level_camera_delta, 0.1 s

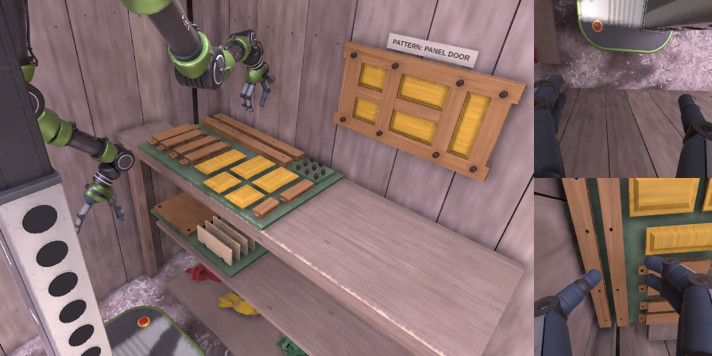R -16 521 1288, -2 100 -2, -67 -3 -74, 49, tips 0 -34 145, 12 32 146, -12 32 146. L -520 835 973, -12 98 -13, -67 -18 -73, 126, tips 0 75 145, 12 -74 147, -12 -74 147. Base. Camera 1574, 3 54 84, 100 -5 0

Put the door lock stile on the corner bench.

R500500499500500500501t500500500i500500500m500500500 L500500500500500500500 B509545493
